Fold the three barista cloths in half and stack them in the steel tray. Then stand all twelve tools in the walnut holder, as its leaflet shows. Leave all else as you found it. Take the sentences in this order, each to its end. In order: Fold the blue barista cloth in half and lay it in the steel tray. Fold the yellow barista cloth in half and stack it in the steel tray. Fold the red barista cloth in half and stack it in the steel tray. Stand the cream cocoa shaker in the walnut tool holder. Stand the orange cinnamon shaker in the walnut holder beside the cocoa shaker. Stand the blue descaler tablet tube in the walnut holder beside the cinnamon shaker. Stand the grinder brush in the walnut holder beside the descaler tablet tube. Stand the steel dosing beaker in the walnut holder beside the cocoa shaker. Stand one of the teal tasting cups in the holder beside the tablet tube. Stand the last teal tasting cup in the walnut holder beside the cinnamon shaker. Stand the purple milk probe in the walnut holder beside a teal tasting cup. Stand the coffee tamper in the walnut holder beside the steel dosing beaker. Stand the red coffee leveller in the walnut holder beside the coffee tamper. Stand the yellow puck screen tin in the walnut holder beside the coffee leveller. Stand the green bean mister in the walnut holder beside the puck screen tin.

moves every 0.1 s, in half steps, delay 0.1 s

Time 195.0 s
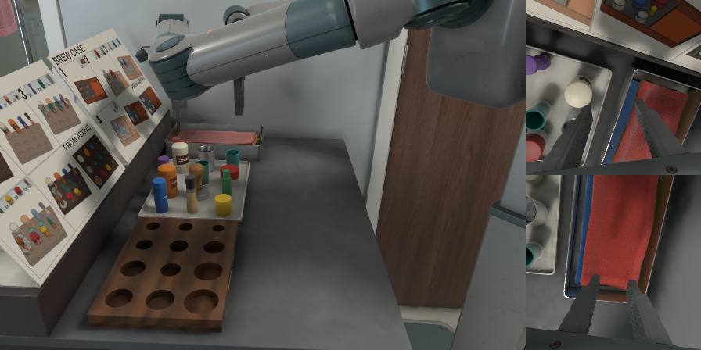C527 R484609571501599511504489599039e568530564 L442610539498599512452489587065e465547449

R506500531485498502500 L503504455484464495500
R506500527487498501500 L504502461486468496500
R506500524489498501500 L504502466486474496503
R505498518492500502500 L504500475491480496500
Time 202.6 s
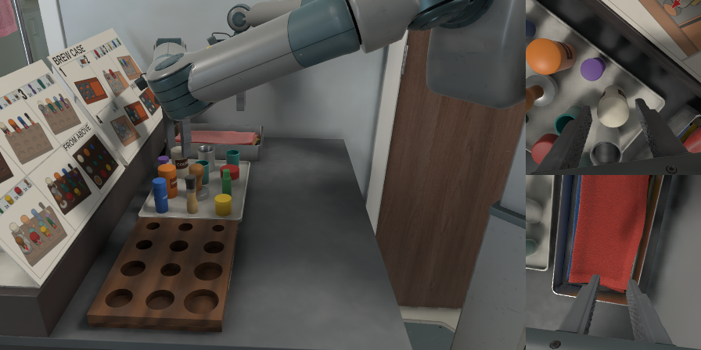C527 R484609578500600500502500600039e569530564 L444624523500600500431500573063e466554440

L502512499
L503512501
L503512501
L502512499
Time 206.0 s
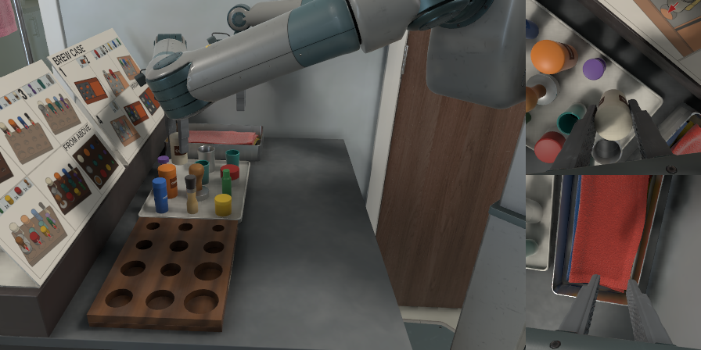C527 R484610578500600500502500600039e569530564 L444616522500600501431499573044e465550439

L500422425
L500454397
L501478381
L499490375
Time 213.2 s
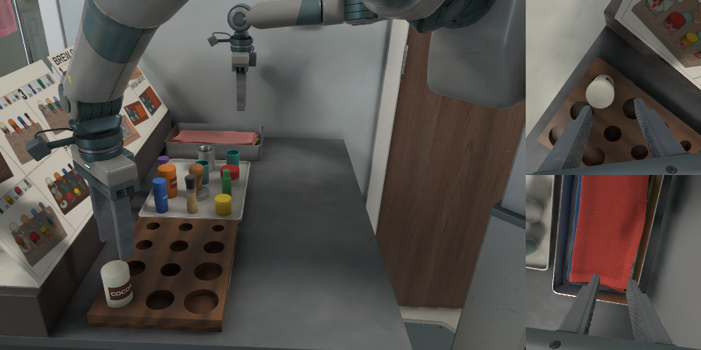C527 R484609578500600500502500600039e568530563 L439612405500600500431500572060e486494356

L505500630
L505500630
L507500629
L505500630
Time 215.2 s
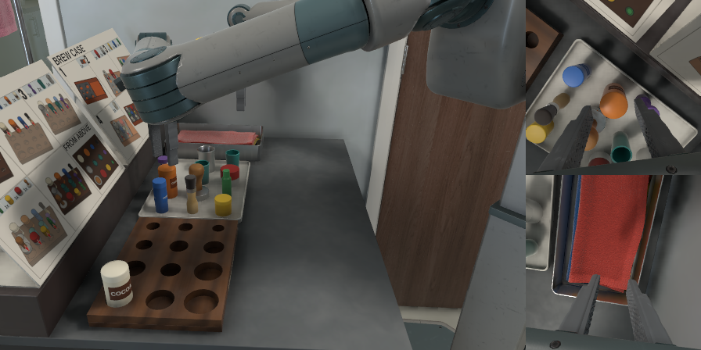C527 R484610578500600500502500600039e569530564 L441617494500600500431500572060e464545412

hold
hold
L502500499500496500500
L502504499500488500500
L504508500500480500500
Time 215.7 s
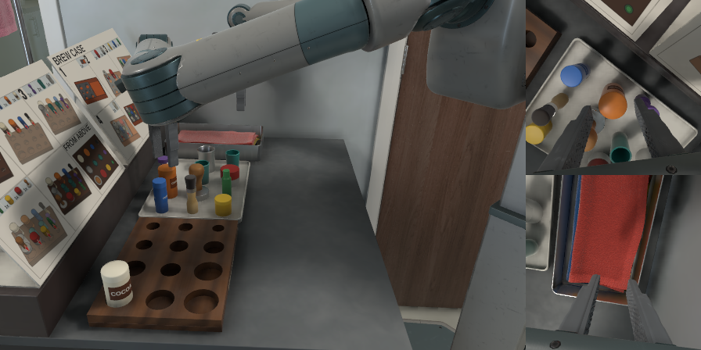C527 R484609578500600500502500600039e569530564 L441617494500600500430500571060e464546412

L504512500500476500500
L504512500500478500500
L504512500500480500500
L503512501500482500500
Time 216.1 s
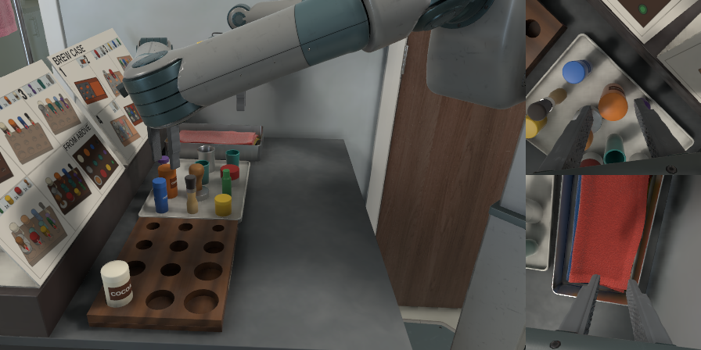C527 R484610578500600500502500600039e569530564 L441619494500600500422500562060e464547412

L503512501501486502500
L502512499501490502500
L504512498
L504512498
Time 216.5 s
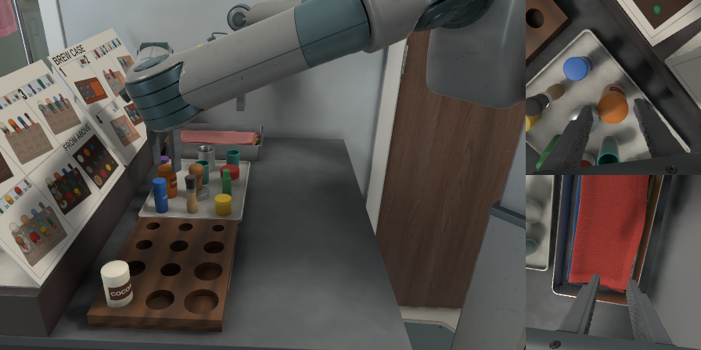C527 R484610578500600500502500600039e569530564 L441622494500600500417500556060e465548412

L504512500
L503512501
L502512499
L502512499
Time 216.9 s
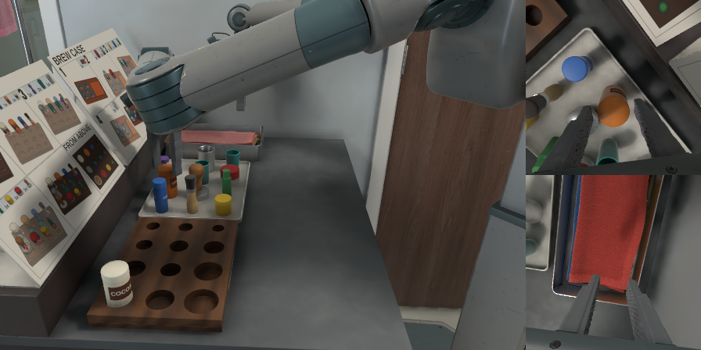C527 R484610578500600500502500600039e569530564 L441624495500600500417500555060e465549413

L502512499
L503512501
L503512501
L502512499
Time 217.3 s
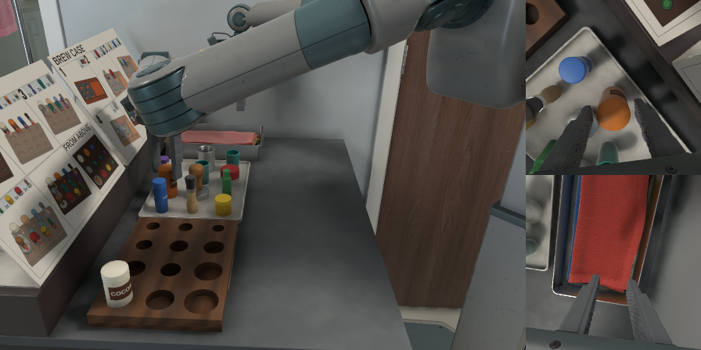C527 R484609578500600500502500600039e569530564 L441627494500600500417500555060e466550413

L502512499
L504512498
L504512500
L504512500
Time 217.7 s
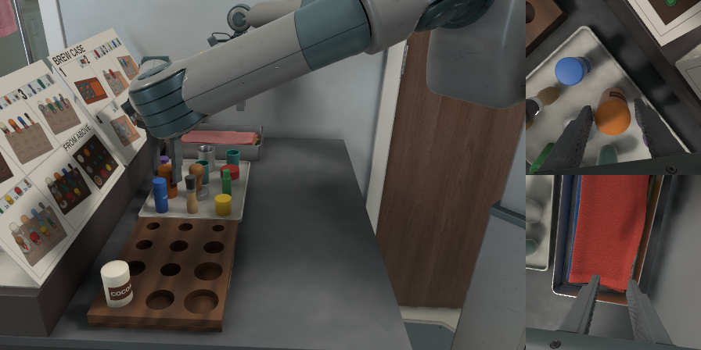C527 R484610578500600500502500600039e569530564 L441630494500600500417500555060e466551413

L503512501
hold
hold
hold
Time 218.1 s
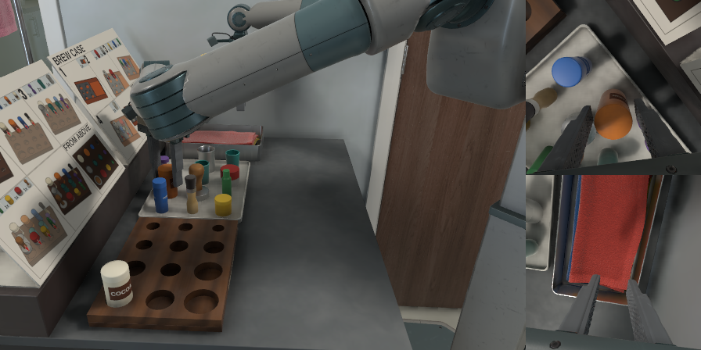C527 R484610578500600500502500600039e569530564 L441632494500600500417500555060e466552413

L502496499500500500495
hold
L502496499500500500495
hold
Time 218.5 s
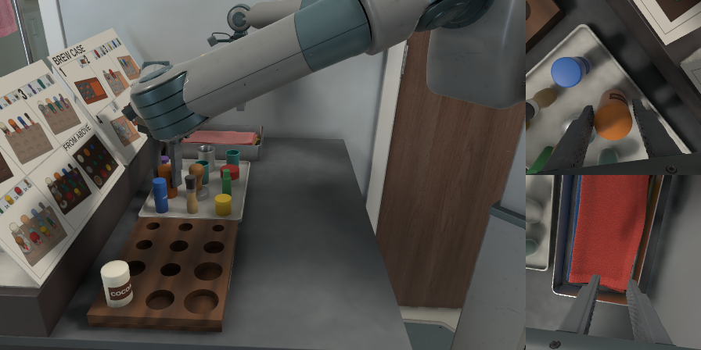C527 R484609578500600500502500600039e569530564 L441631494500600500417500555050e466552413

L504498500500500500495
hold
L504498500500500500495
hold
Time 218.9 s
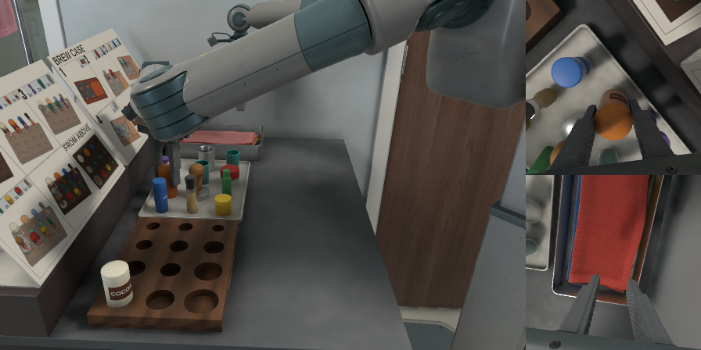C527 R484609578500600500502500600039e569530564 L441631494500600500417500555044e466552413

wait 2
L502482499500504500495
L502464499500508500500
L500438500500514500500
L502418499498520501500
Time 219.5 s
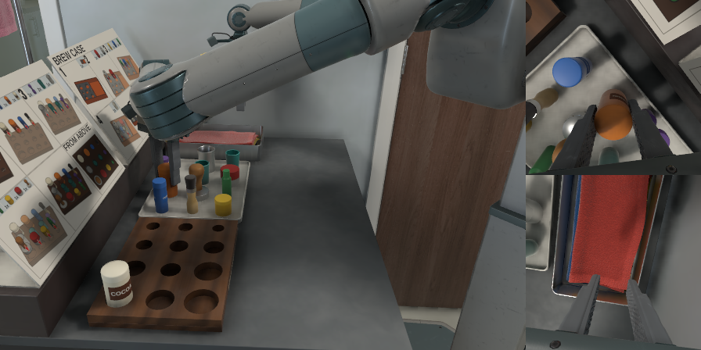C527 R484610578500600500502500600039e569530564 L441629494500600500418500557044e466550413

L503400496498524501500
L503392489498528501500
L502402462500524500500
L502422433499518498500
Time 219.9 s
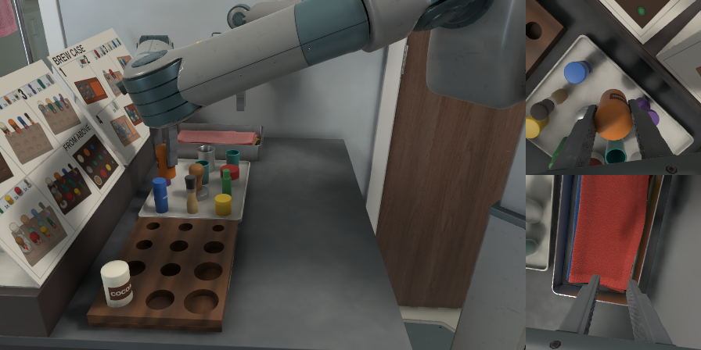C527 R484610578500600500502500600039e569530564 L441613494499600500427500568044e463543410

L501450406
L502474392
L501490385
L501496383
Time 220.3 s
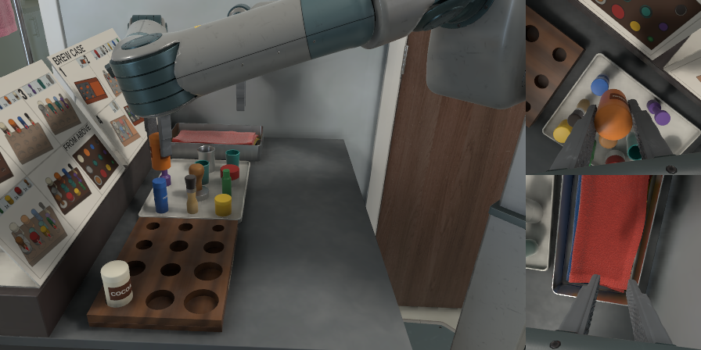C527 R484609577500600500502500600039e569530564 L441605478500600500431500573044e465536394

L501496383500500500500
L501494383
L501494383
L501496381
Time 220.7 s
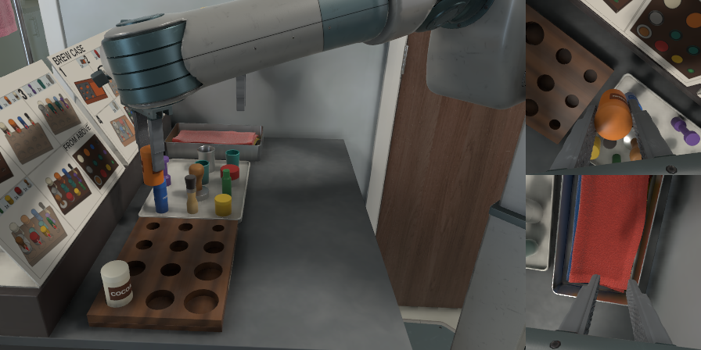C527 R484609578500600500502500600039e569530564 L441605459500600500431500573044e470525377

L501496383
L500496384
L500496384
L501496383
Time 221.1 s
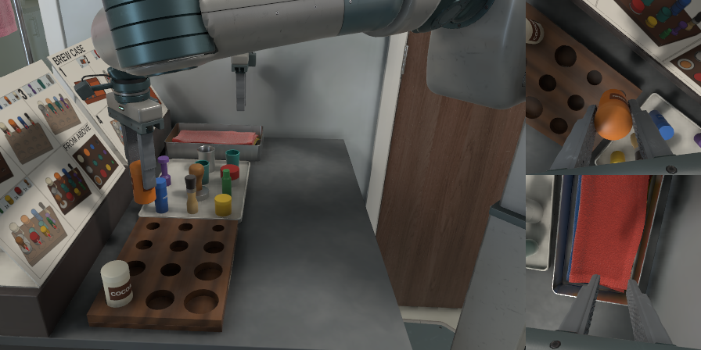C527 R484609578500600500502500600039e569530564 L440605439500600500431500573044e477511365

L501498381
L501508385e538436461
L501530406e525466475
L501552431
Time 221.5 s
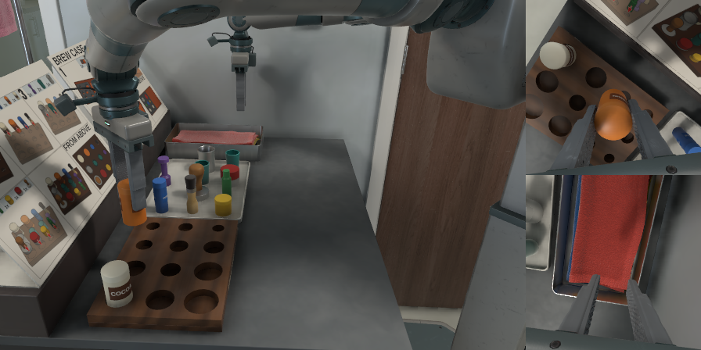C527 R484609578500600500502500600039e568531564 L440606420500600500431500573044e484498357

L501566461
L501566481
L503554494
L504540498
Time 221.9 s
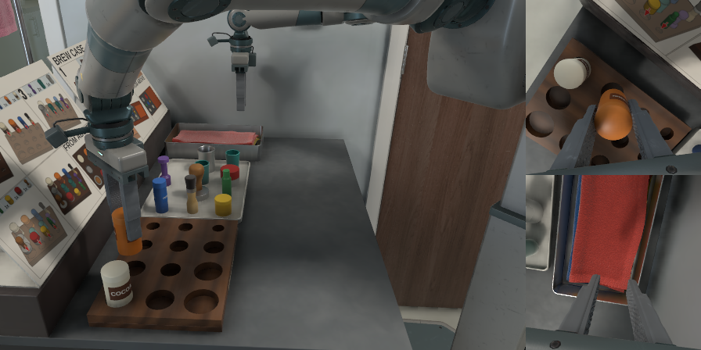C527 R484610578500600500502500600039e568530564 L440617413500600500431500573044e483501358

L504522498
hold
hold
hold
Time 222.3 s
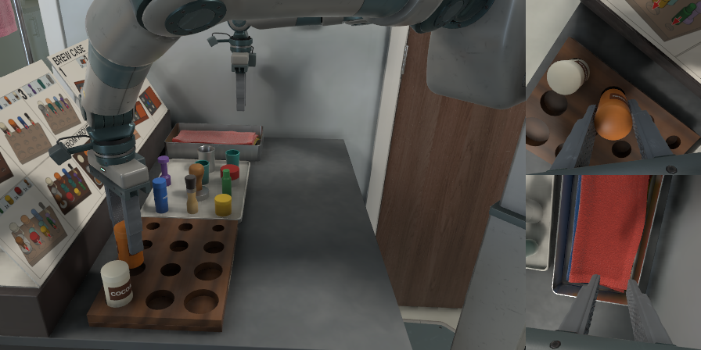C527 R484609578500600500502500600039e568530564 L440621413500600500431500573044e482503359

L503498501
L503502501
L503506501
L504510500
L504510500
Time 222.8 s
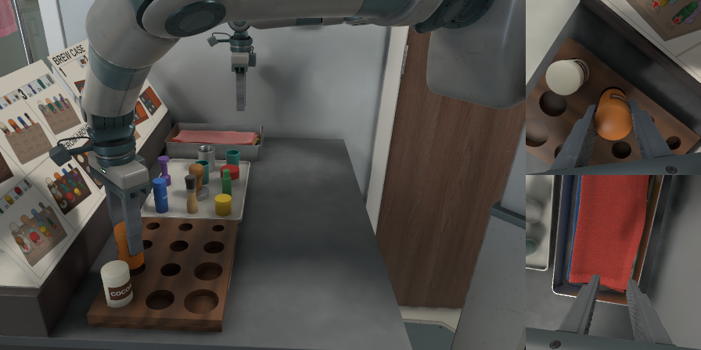C527 R484609578500600500502500600039e568530564 L440622413500600500431500573044e482503359

L504510500
L503508501
L502508499
L502508499
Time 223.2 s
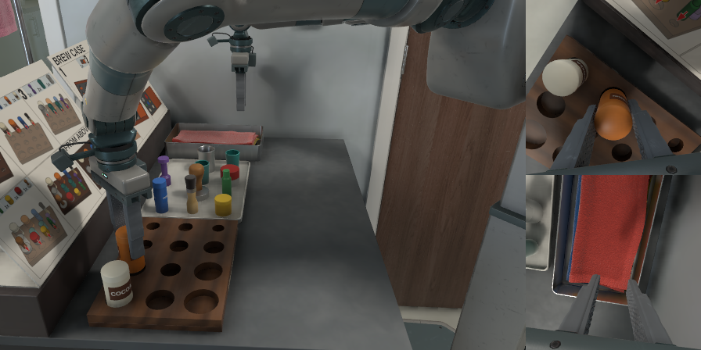C527 R484609578500600500502500600039e568530564 L440625413500600500431500573044e481505360

L502508499
L503508501
L503508501
L503510501
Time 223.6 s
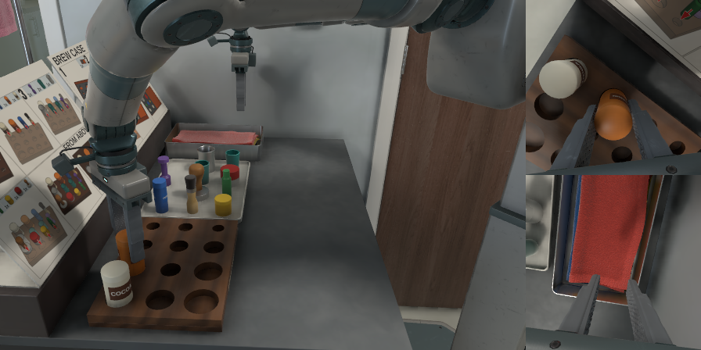C527 R484609578500600500502500600039e568530564 L440626413500600500431500573044e481506360

L502510499
L504510498
L504508500
L504508500
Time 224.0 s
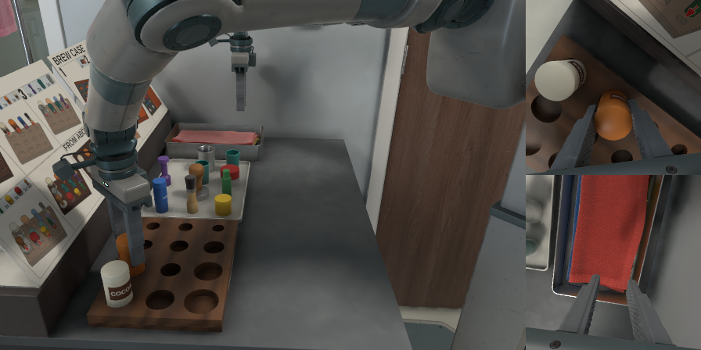C527 R484610578500600500502500600039e568530564 L440629413500600500431500573044e480507361

L503508501
L503496501
hold
hold
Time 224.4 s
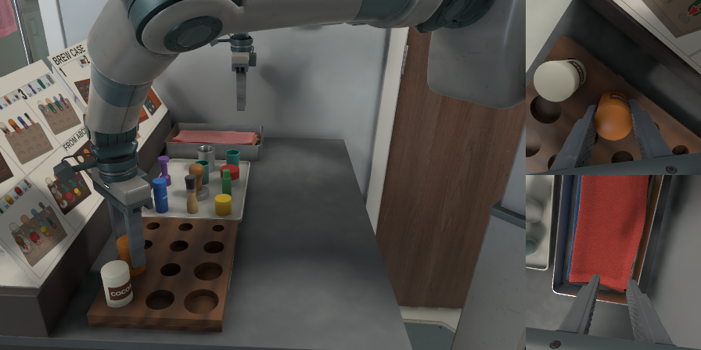C527 R484609578500600500502500600039e568530563 L440629413500600500431500573044e480507361

hold
hold
hold
L504498498500500500516
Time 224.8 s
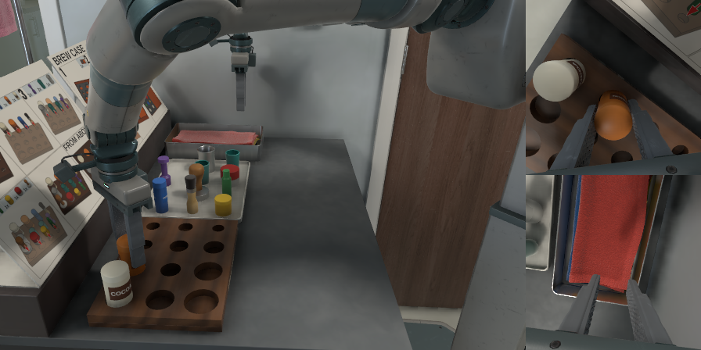C527 R484610578500600500502500600039e568530564 L440629413500600500431500573044e480507361

hold
L502498499
hold
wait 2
L503482501
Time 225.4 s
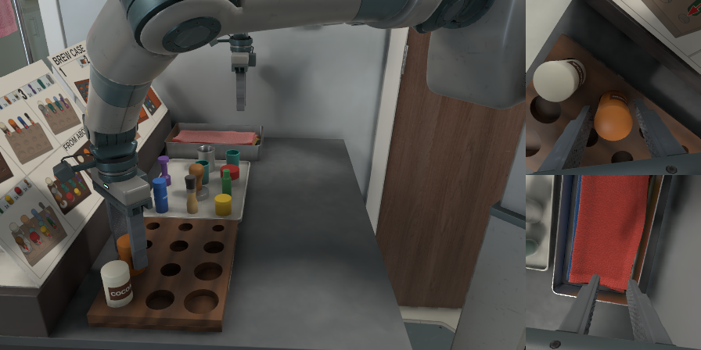C527 R484609578500600500502500600039e568530564 L440629413500600500431500573060e480507361

L504462500
L504436500
L505420504
L502418529501500502500
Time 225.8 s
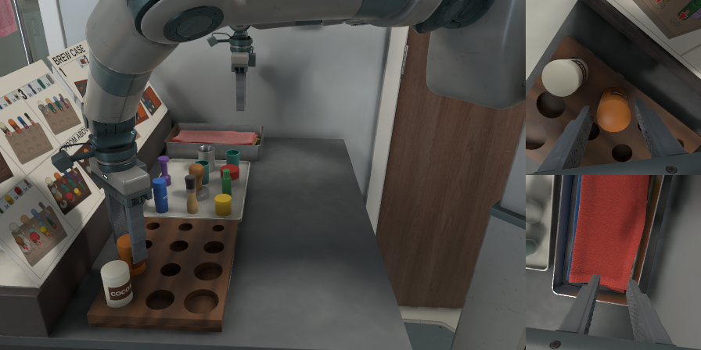C527 R484610578500600500502500600039e568530564 L440621413500600500431500572060e482502359

L504428557500500500496
L504454587
L503478605
L505496616
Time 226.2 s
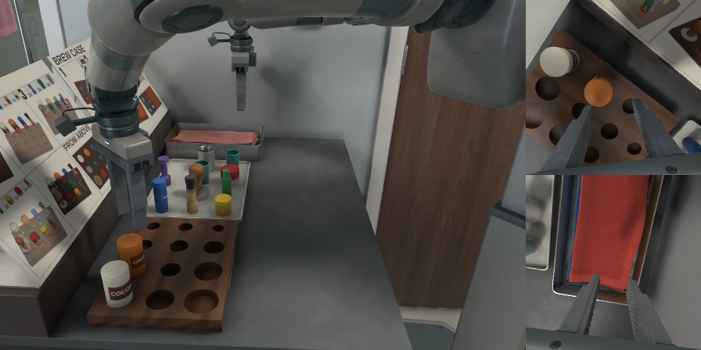C527 R484609578500600500502500600039e568530563 L440612425500600500431500572056e480505361

L504500619501500502496
L505500621
L505500621
L505502621
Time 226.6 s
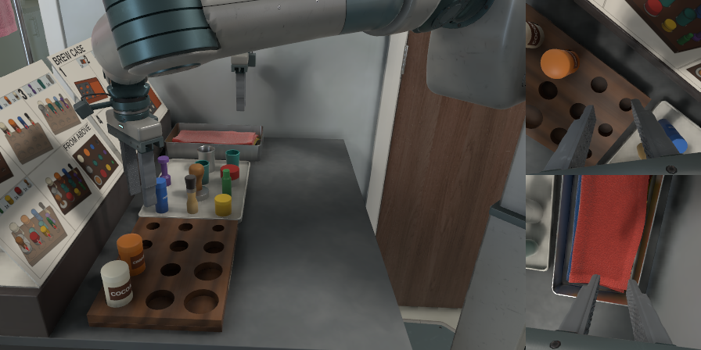C527 R484609578500600500502500600039e568530564 L440612445500600500431500572052e474519371

L505502621500500500496
L505502616
L504502607e470562594
L504504594
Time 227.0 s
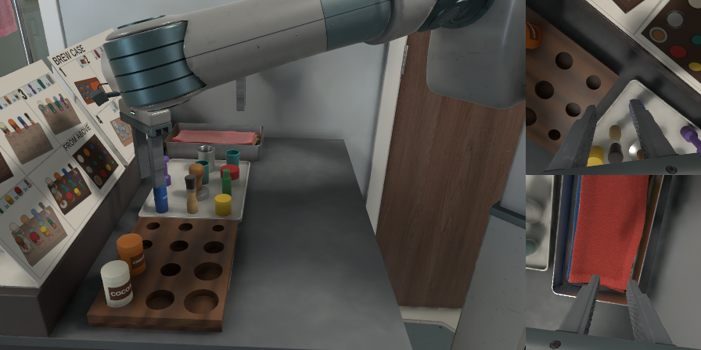C527 R484610578500600500502500600039e568530564 L441613465500600500431500572048e468532385

L504508578
L505516550
L503522526
L502518508
